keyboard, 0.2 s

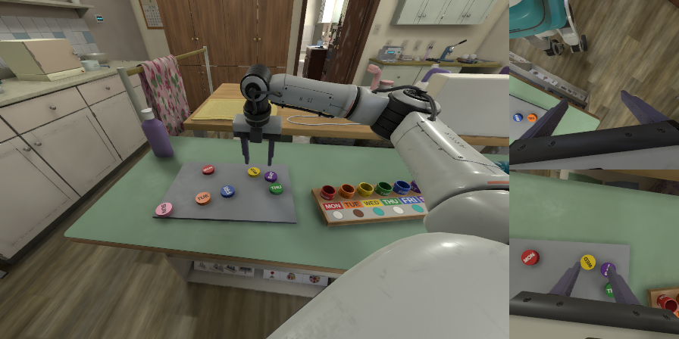R 13 347 461, 3 98 21, 99 0 -14, 65. L -392 180 39, 0 100 0, -85 0 -52, 128. Head -32 40. Camera 1363, 0 64 77, 100 0 0

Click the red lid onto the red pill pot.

R> a48 w6 q4
